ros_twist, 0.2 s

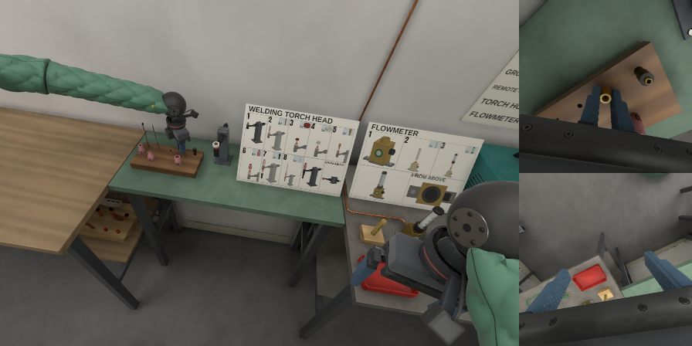R 498 -611 1212, 0 0 -100, 0 100 0, 110. L 893 104 899, 0 0 -100, -53 -85 0, 16. Base. Camera 289 -422 1604, 65 19 -73, 38 -92 10

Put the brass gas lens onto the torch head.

right_twist: {linear: {x: 0.000, y: 0.000, z: 0.000}, angular: {x: 0.00, y: 0.00, z: 0.00}}
right_gripper: {position: 0.110}
left_twist: {linear: {x: 0.002, y: -0.001, z: 0.073}, angular: {x: 0.00, y: 0.00, z: 0.00}}
left_gripper: {position: 0.010}
cmd_vel: {linear: {x: 0.000, y: 0.000}, angular: {z: 0.00}}
